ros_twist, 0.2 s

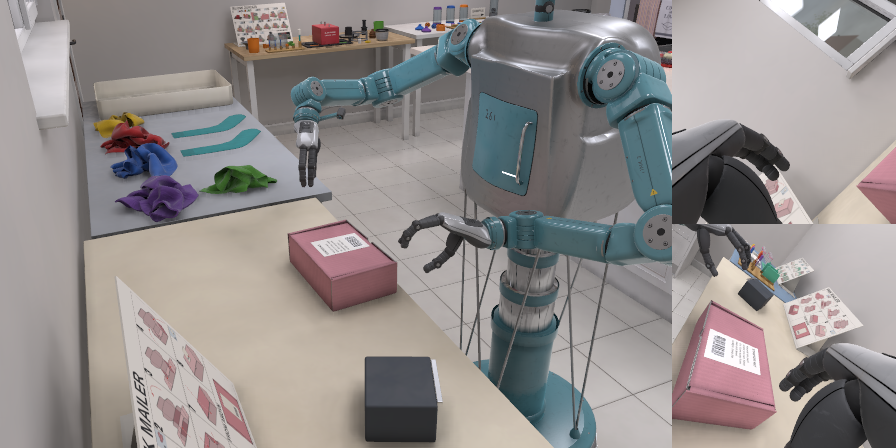R 489 -263 176, 8 15 -98, 47 86 17, 78, tips 15 0 124, 22 93 126, 5 93 125. L 418 136 141, 78 -17 -60, -59 14 -80, 67, tips 15 -6 124, 21 -88 125, 4 -88 125. Base. Camera 957 1033 718, -34 -83 -44, -92 39 -3

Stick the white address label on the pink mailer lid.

finished: true
